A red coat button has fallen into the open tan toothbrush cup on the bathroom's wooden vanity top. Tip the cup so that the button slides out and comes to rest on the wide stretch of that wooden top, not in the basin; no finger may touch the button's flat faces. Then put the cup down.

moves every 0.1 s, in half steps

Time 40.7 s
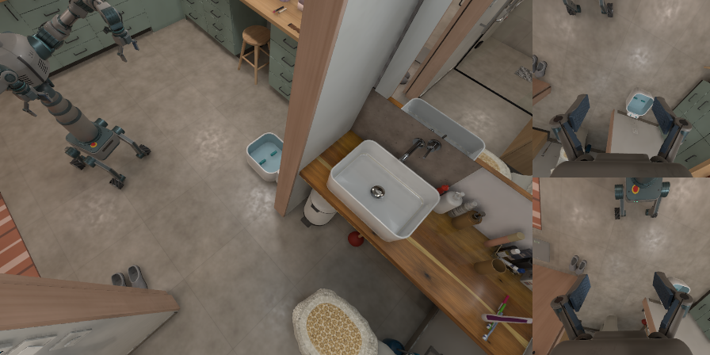C564 R216760477500600501543500590096e166719416 L317744561500600500544500590096e261703617

R498498501 L498496501
B501499500
L496498500 B504498502
B509496504
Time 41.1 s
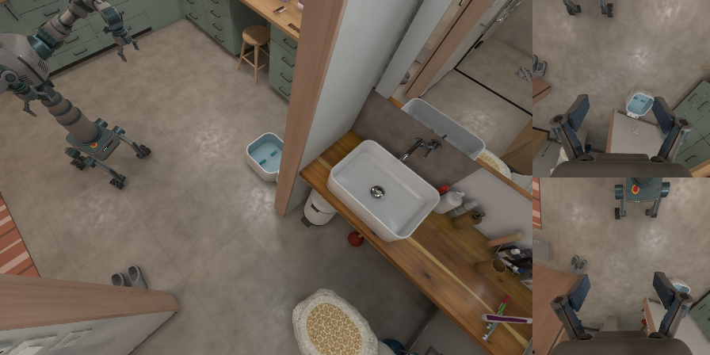C564 R217760477500600500543500590096e167719415 L317744561500600500543500590096e261703617

B514494505
B518492507
B522490509
B526488510
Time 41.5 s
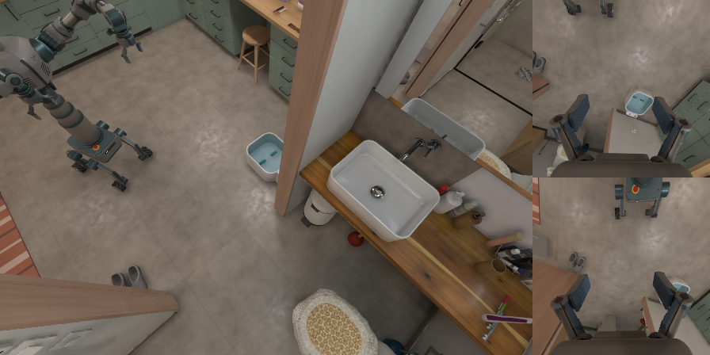C564 R225760471500600500541500591096e175720409 L323744558500600500541500591096e265703612

B530486511
B534484513
B538483515
B542482516
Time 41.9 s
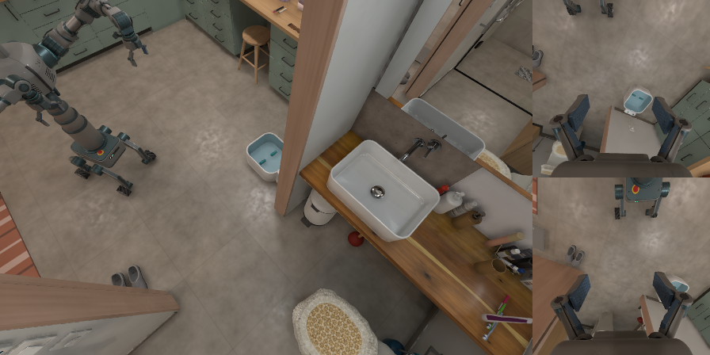C564 R239760461500600501537500593096e191720398 L333744552500600500537500593096e273703604

B545480517
B548478519
B551477520
B555476521
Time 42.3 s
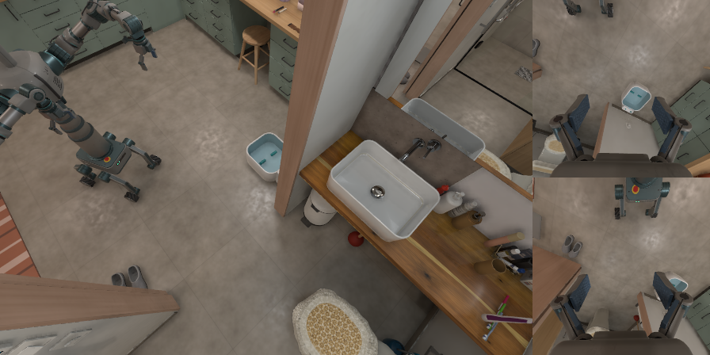C564 R259760449500600500532500595096e214719383 L348744544500600500532500595096e285703594

B558475522
R499498498 B560474523
B561473524
B563472525
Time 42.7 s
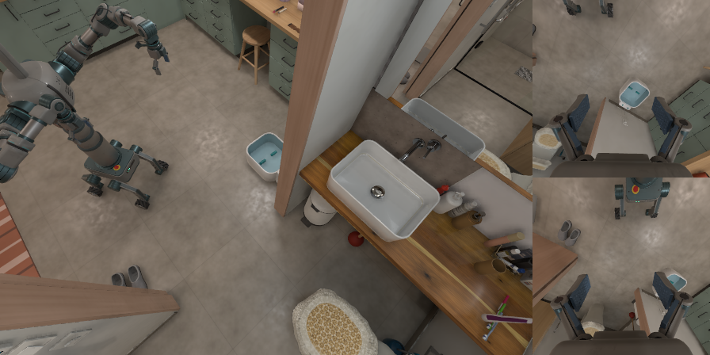C564 R286760435500600500525500597096e245719367 L368744537500600500525500597096e300703582

B564472525
B566471525
B567471526
B568470527
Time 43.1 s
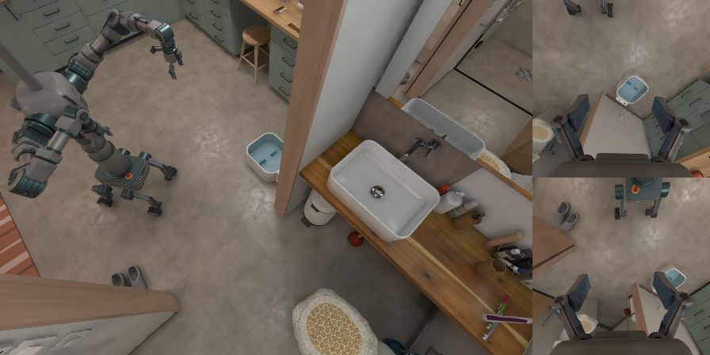C564 R315760422500600501517500599096e279719351 L389744530500600500517500598096e318703570

B568470526
B568470526
B569470527
B569470527
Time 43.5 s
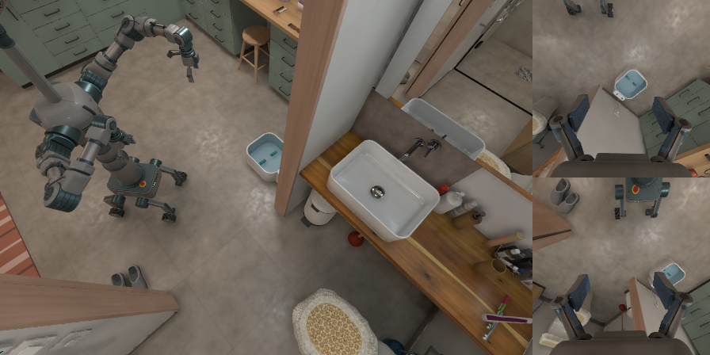C564 R347760410500600501509500600096e317719337 L412743524500600500509500600096e337703558

B567471526
B565471525
B564472525
L496496502 B563473524
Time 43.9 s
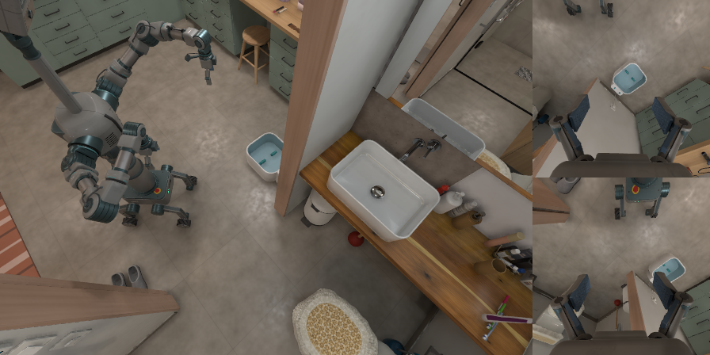C564 R378760402500600501501499600096e354719327 L434743521500600500502500600096e357703549

B561473523
B559473523
B557475522
B554476521
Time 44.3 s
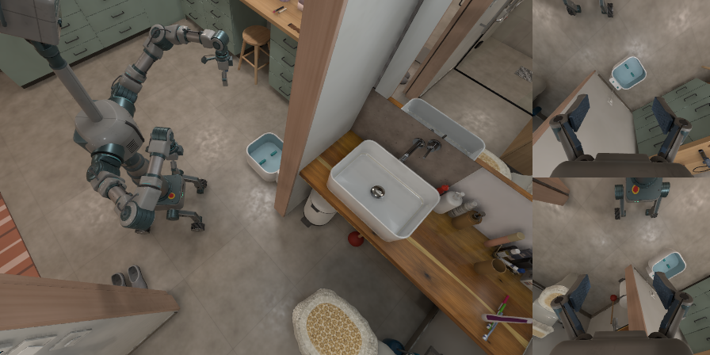C564 R406760397499600501494499600096e388719320 L454743519500600500495500600096e376703542

B551477520
B548479519
B544481517
B541482516
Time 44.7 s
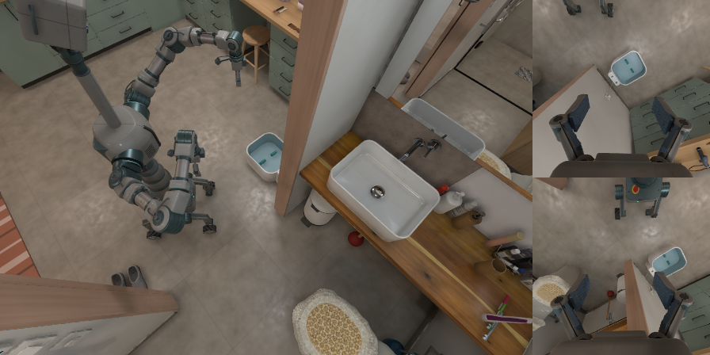C564 R429760394499600501489499599096e416719316 L470744519500600500489500599096e391703537

B537483515
B534484513
B530486511
B526488510
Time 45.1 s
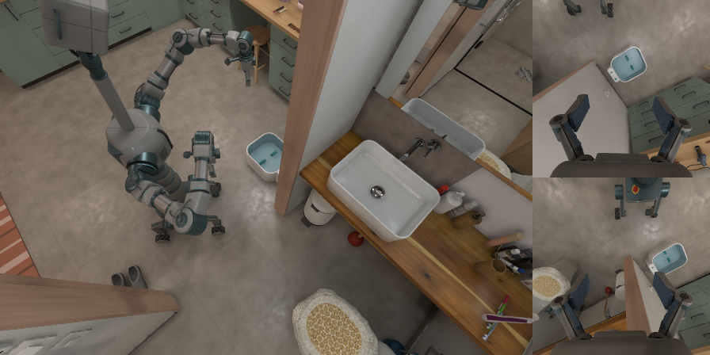C564 R445760393499600500485499599096e436719315 L481744519500600500485500599096e402703534

B521491508
B517492507
B513494505
B508496503
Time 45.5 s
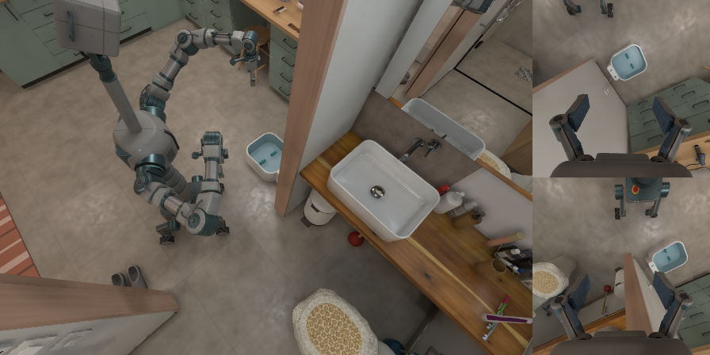C564 R453760393499600500483499599096e447719314 L487744519500600500483500599096e408703533

B504498502
B502498502
B502495504
B504489508
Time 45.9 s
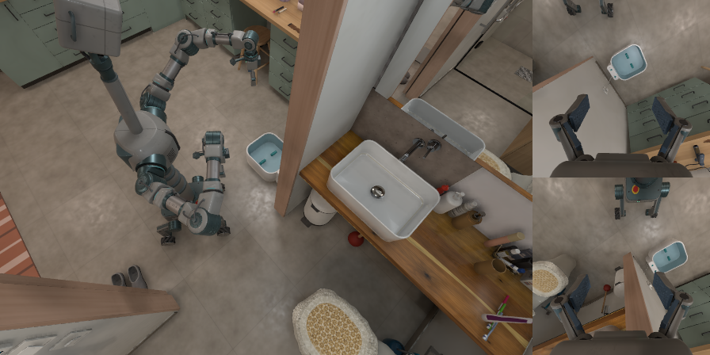C564 R454760393500600500482500598096e449719314 L486744520500600500482500598096e409703532

B508483513
B511477516
B513473520
B515468524
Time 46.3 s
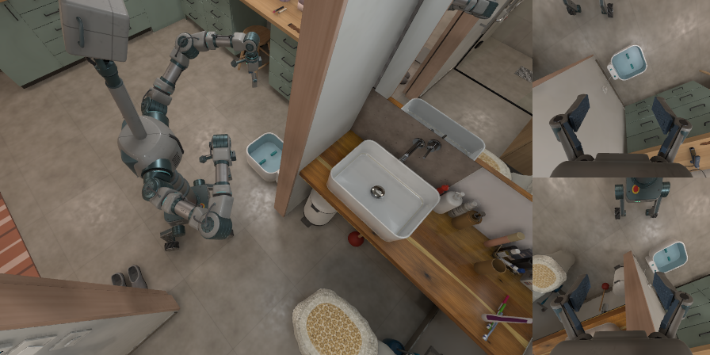C564 R462760389500600500477500597096e460720309 L488744517500600500477500597096e410703526

B517464527
B520460530
B522456534
B524452537
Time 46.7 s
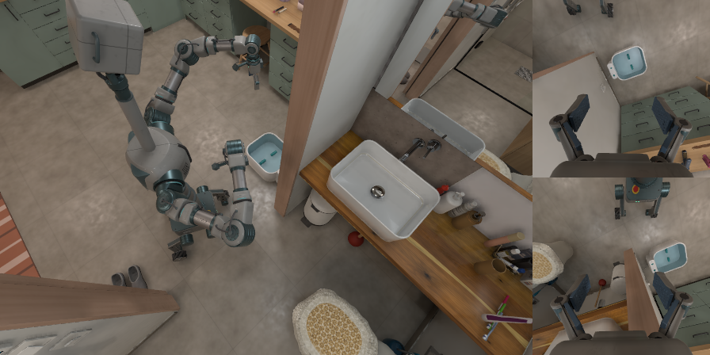C564 R475760383500600500469500595096e481720303 L489744513500600500469500595096e411703514

B526449539
B528445542
B529443544
B530440546
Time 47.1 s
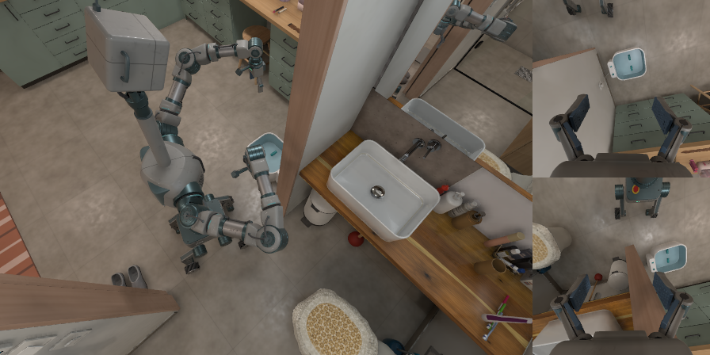C564 R497760376499600500456500590096e510720299 L493744507500600500456500590096e414703499

B531438547
B532437548
B533436549
B534435550
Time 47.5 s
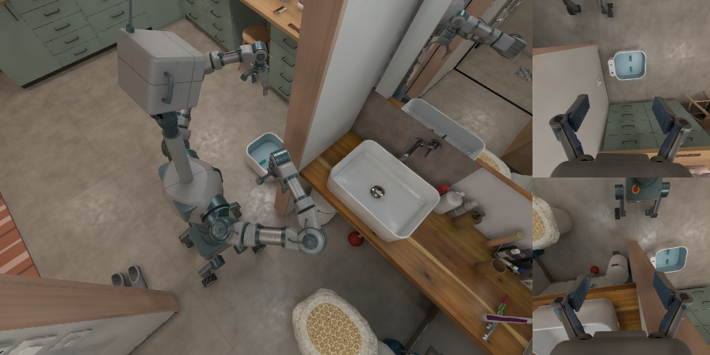C564 R521760372499600500443500582096e545720298 L498743501500600500443500582096e421703482

B534435550
B533435550
B533435549
B533435549
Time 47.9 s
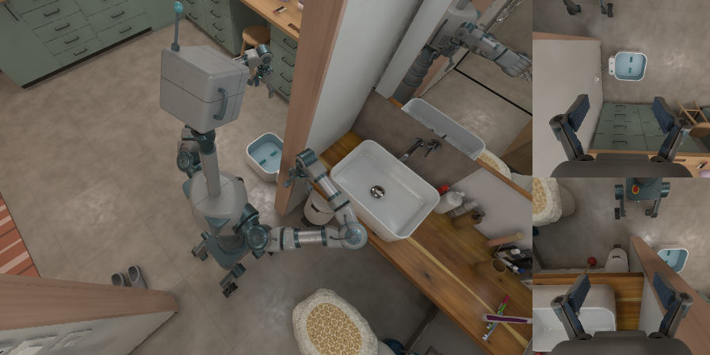C564 R546760372499600500431500572096e581719303 L503744496500600500431500573096e430703465

B532438548
B531440546
B530441545
B528444543
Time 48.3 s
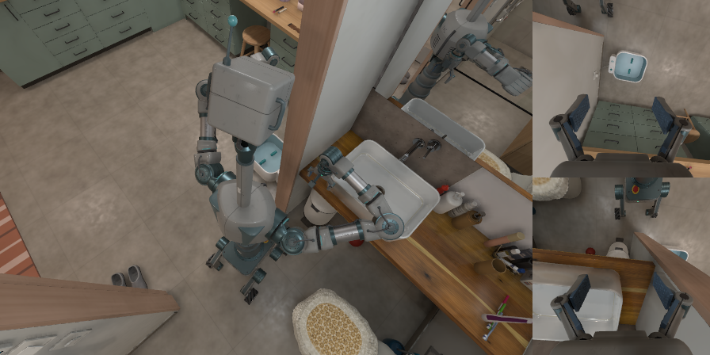C564 R569760375499600500422499562096e614719312 L510744492500600500422500562096e441703451

B526447541
B525450538
B523453535
B521457533
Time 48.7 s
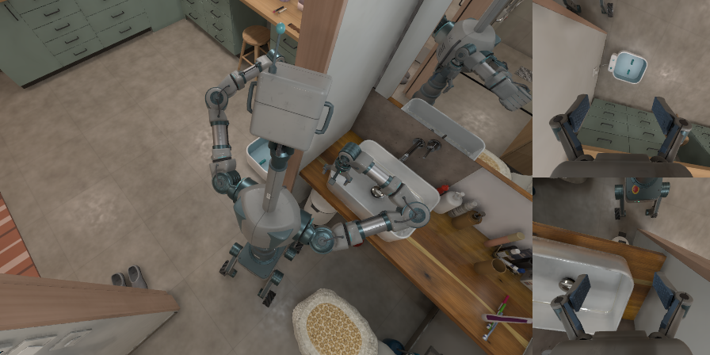C564 R587760380499600500415499553096e640719322 L515743489500600500415500553096e452703441

B519462529
B517466525
B515470523
B512475519
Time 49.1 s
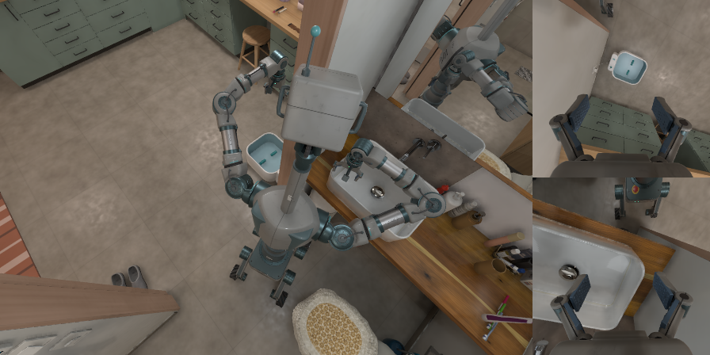C564 R599760385499600500411499546096e657719332 L519743488500600500411500546096e460703434

B509481515
B506486511
B504491507
hold
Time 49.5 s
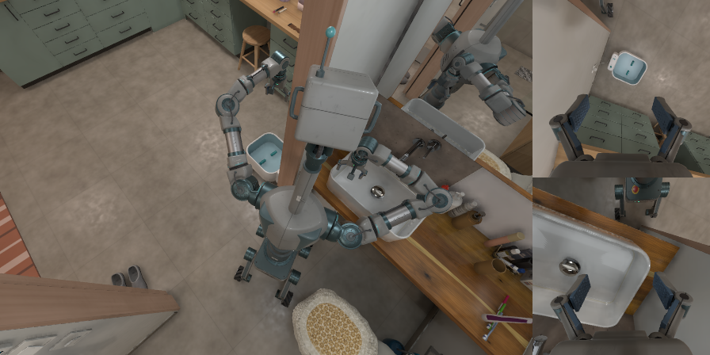C564 R603760386499600500410499544096e664719337 L520743487500600500410500544096e463704432

hold
hold
hold
hold
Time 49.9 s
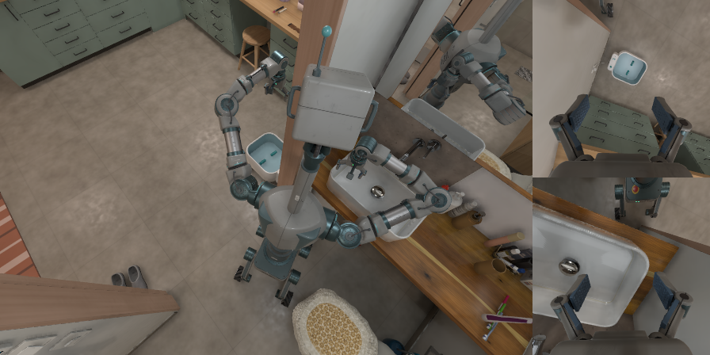C564 R602760387499600500410500544096e664719337 L519744488500600500410500544096e463703432

hold
hold
hold
hold
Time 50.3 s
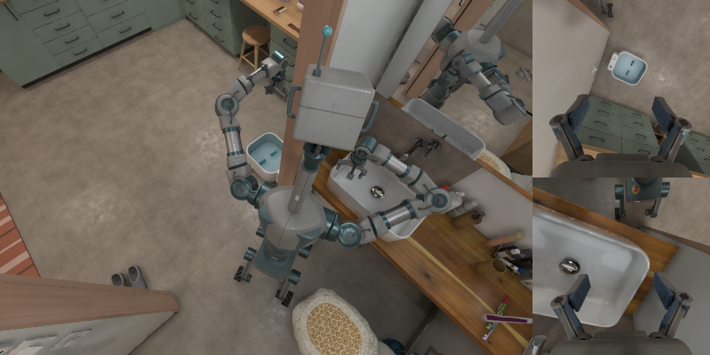C564 R603760386499600500410500544096e664719336 L519744487500600500410500544096e463703432

R513490479498502512500
R529480460495506524500
R544474443492510538500
R554470432491514547500
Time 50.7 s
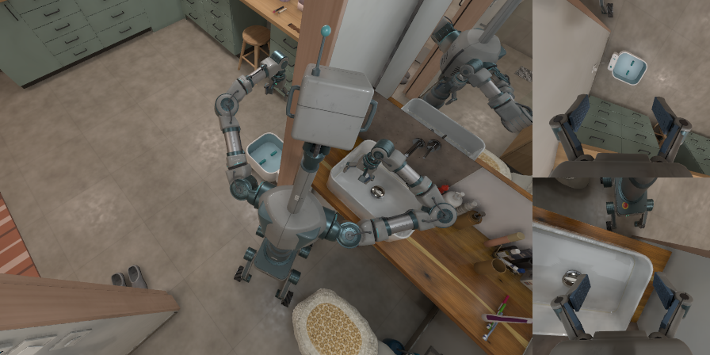C564 R610756378478598496414483549096e669725324 L519744488500600500410500544096e463703432

R561468428494516550500
R560470426496518549500
R562472425499520550500
R565474426501522551500
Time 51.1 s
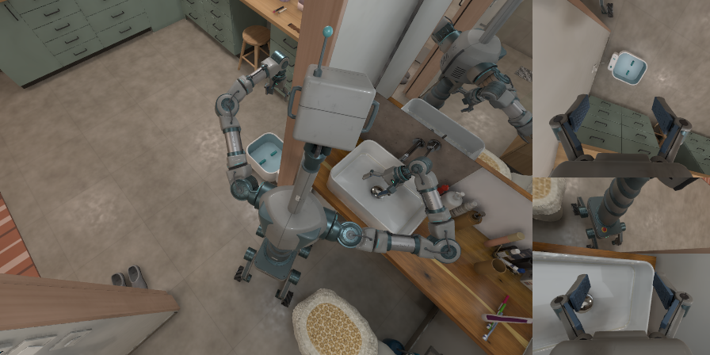C564 R623750362444583501435454560096e671738295 L520744487500600500410500544096e463703432

R568476423504526552500
R570478422507530553500
R574480422509534555500e447544386 Le508502503
R580484420512538556500e439544398
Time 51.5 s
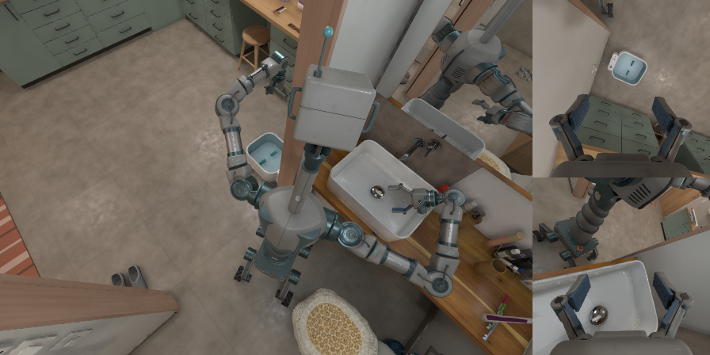C564 R640746346418553523474431567096e662748266 L520743487500600500410500544096e463703432

R583490418516542554500e434538408
R588494419515548552500e428532415
R590498420516552550500e433530432
R591504422517554547500
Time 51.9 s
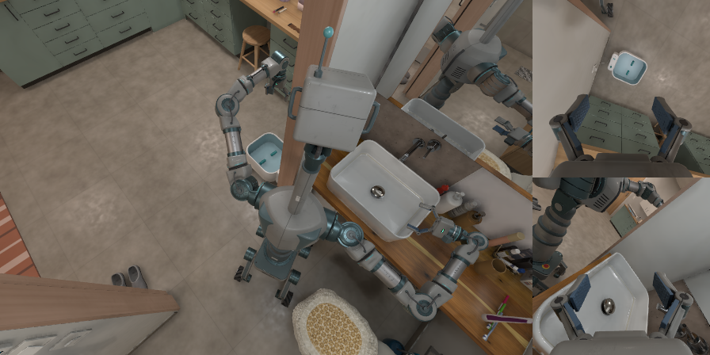C564 R660745328420515558527423557096e646756247 L520743487500600500410500544096e464703432

R592512424516556545500
R595518425514560544500
R597524426512564540500
R598528428511566539500
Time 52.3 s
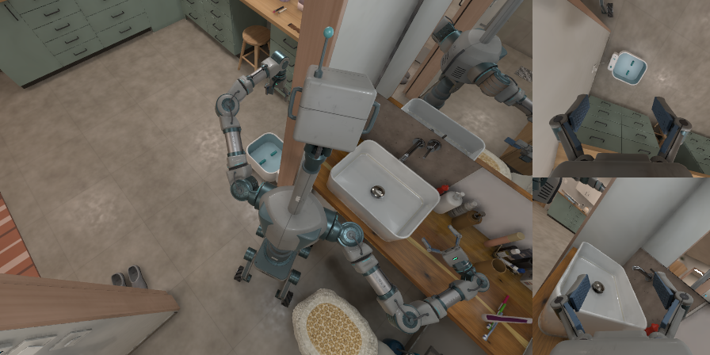C564 R681750312455486588570434526096e632761237 L520743487500600500410500544096e464703432

R599534429510568539500
R600540433507568538500
R601546435505570539500
R599550436503570538500
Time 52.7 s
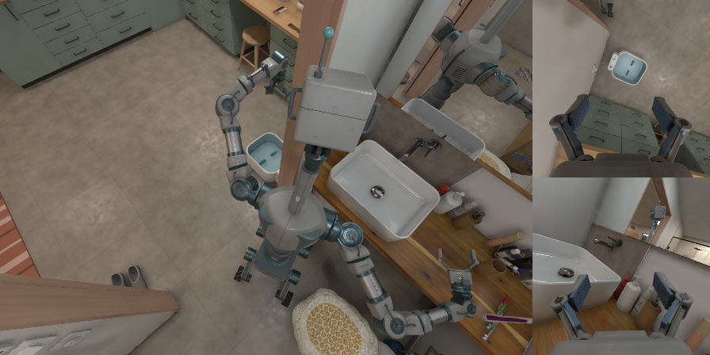C564 R703760297508476597588457482096e621766233 L520743487500600500410500544096e464703432

R597556437498570538500
R599562440497570540500
R598568443497568540500
R597572445495568541500
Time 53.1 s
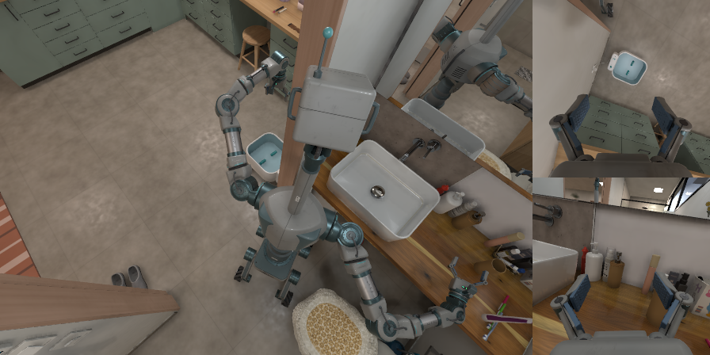C564 R725774284559487580577481440096e614768231 L520743487500600500410500544096e464703432

R592574451493564542500
R586574461493560542500
R574564470494552537500
R561554480496542532500
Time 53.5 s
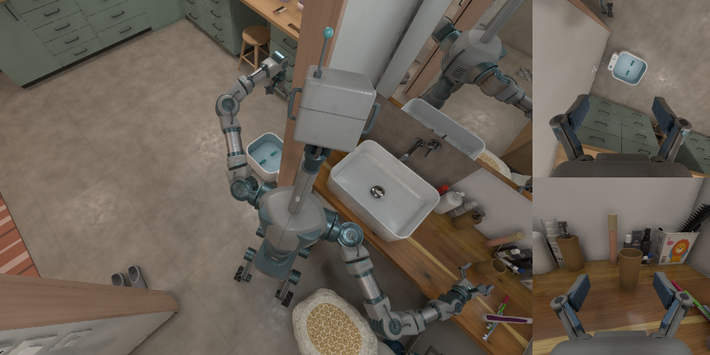C564 R742789276586511550551496414096e618767232 L520743487500600500410500544096e464703432

R546540490497532525500
R532528498499522518500
R516512502497512510500
R504502500
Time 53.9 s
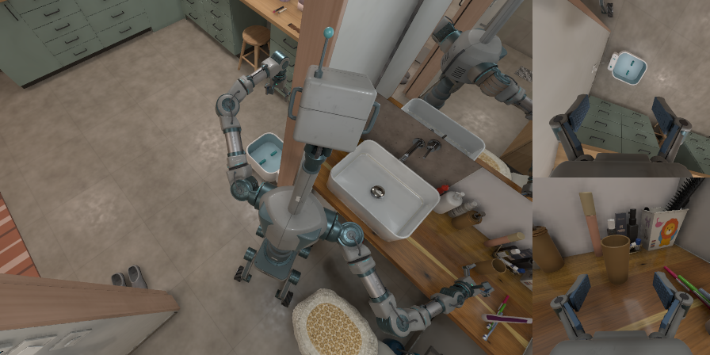C564 R749795275590521538539500408096e624765234 L520744487500600500410500544096e464703432

hold
hold
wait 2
R496494500
R496492500
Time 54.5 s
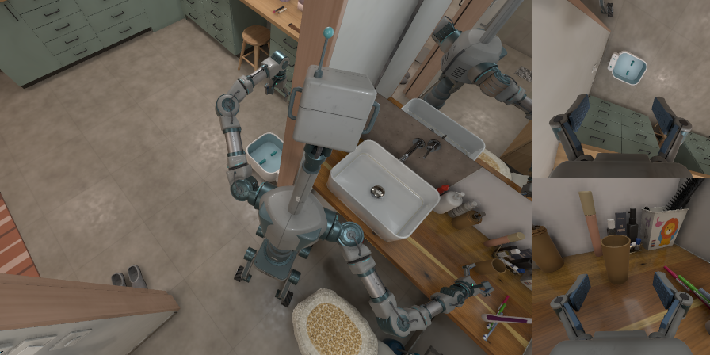C564 R748795275590521538539500408096e624764234 L520743487500600500410500544096e464703432

hold
hold
hold
R512500508
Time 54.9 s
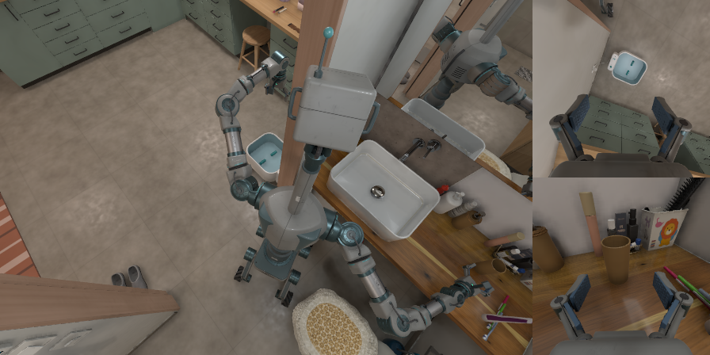C564 R749795276590521538539500408096e624764234 L520743487500600500410500544096e464703432

R526506517
R541514526
R551520531
R554522532502500499500
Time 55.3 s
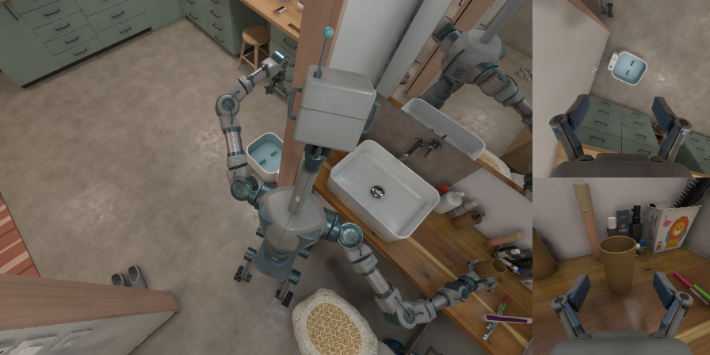C564 R759799282590521538539500408096e633767239 L520744487500600500410500544096e464703432

R549522530
R540516523
R533508517498500501483
R522502512
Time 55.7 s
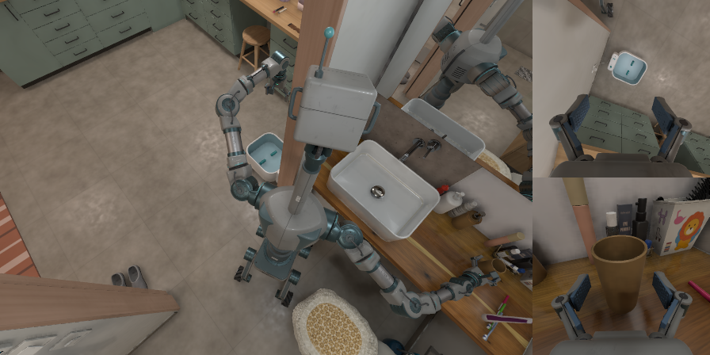C564 R768803286590521539539500408090e642771248 L520743487500600500410500544096e464703432

R514500507500500500460
R505498502500502500469
R503496501
hold
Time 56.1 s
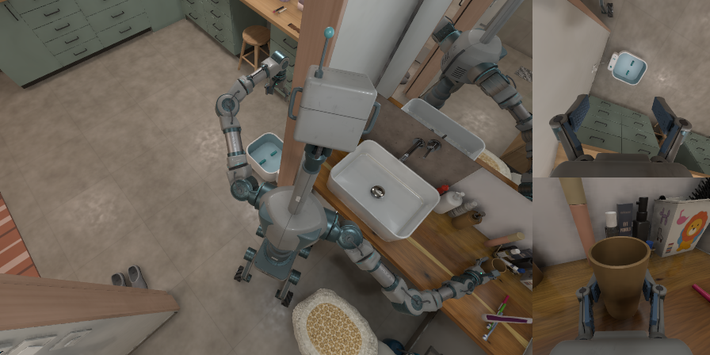C564 R770803287590521538539500408058e644771250 L520743487500600500410500544096e464703432

R497496499
R497496499500500500492
hold
hold
R497488499503500501500
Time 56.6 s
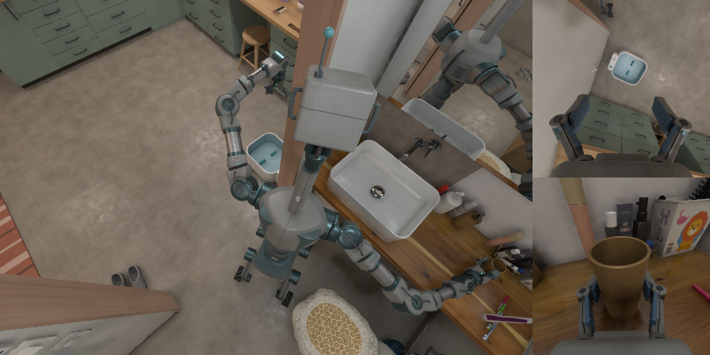C564 R770803287590521538539500408058e645771250 L520743487500600500410500544096e463703432

R496478500508500503500
R493472499516502507500
R488470498525506509500
R482468499537510515500
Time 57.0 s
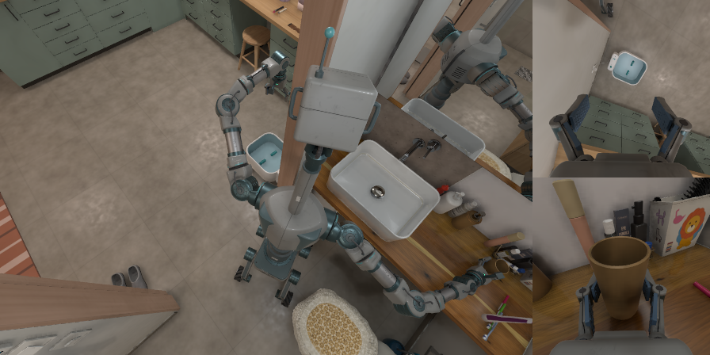C564 R769799287590521538536513408058e644768248 L520743487500600500410500544096e464703432

R477470496547512520500
R472480496556512525500
R471490497563514528500
R471498497567516531500
